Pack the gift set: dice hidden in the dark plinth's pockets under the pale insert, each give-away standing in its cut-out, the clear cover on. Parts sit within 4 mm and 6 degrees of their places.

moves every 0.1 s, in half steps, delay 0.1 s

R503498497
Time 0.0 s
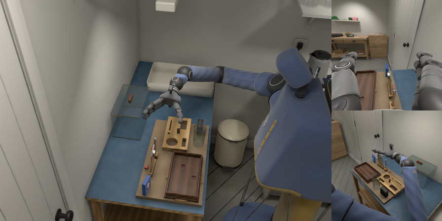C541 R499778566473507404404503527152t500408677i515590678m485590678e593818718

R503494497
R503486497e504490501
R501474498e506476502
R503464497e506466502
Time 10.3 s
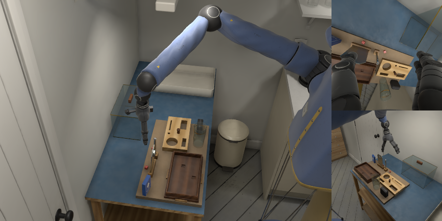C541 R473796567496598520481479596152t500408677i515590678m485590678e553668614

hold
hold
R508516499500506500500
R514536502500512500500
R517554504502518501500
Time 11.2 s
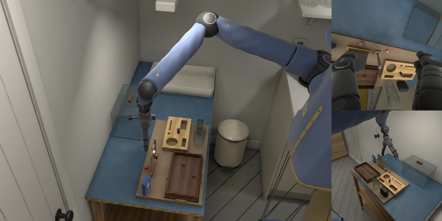C541 R477809568499598521495479598152t500408677i515590678m485590678e551678615

R503562500502502501500e488542490
R501564498
R503562497
R503554497
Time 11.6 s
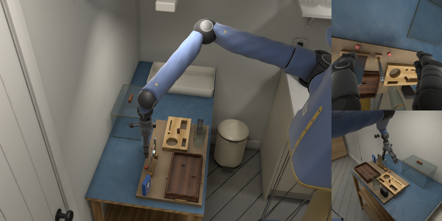C541 R477821568500598521498479598152t500408677i515590678m485590678e549686614

R501540498
R503522500
hold
hold
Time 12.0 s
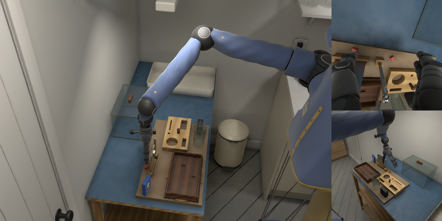C541 R477833568500598521498479598152t500408677i515590678m485590678e547693613

hold
R501508496
R501518496498500499500
R503520497
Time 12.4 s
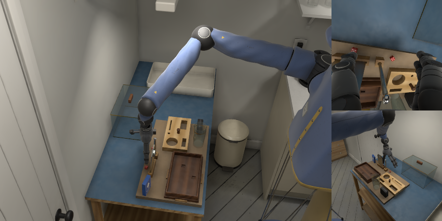C541 R477834568499598521498479598152t500408677i515590678m485590678e547693613

R503516497
R503514497
R501512496
R499506483
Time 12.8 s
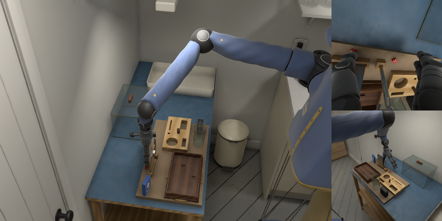C541 R478838568500598520498480598152t500408677i515590678m485590678e547696612

R496500468
R497500458
R497498455
R497498458502500501500
